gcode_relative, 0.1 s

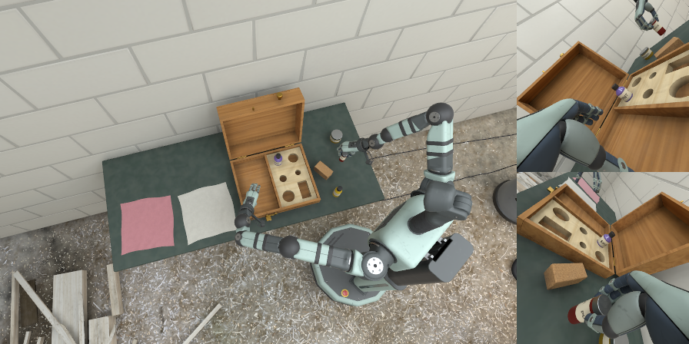R 458 -186 974, 1 1 -100, 86 50 1, 21, tips 13 22 104, 17 56 106, 3 55 105, -10 48 103. L 617 278 974, 20 -35 -92, -47 79 -40, 81, tips 13 10 103, 18 -89 104, 3 -89 105, -11 -90 102. Base. Camera 276 567 2484, 26 -24 -94, -70 -71 -1

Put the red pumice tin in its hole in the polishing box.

T1 G91 G1 X12.0 Y20.3 Z0.4 A0.0 B0.0 C0.0 S5.9
T2 G91 G1 X0.4 Y0.2 Z-0.2
